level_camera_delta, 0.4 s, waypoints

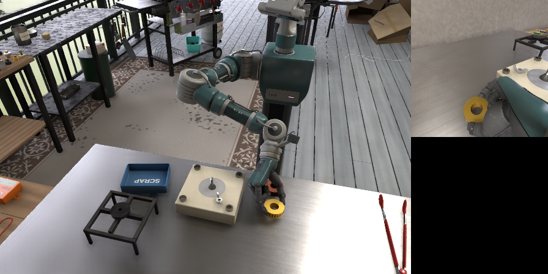R 176 699 596, 33 77 -54, -85 0 -52, 31, tips 15 14 124, 16 77 125, 7 44 64, -10 41 57, -22 41 52. Base. Camera 736, -2 60 80, 100 3 0

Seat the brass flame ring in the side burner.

R435438527500514500485t502524496i502476495m500501498r500501499l500501500 B500500500
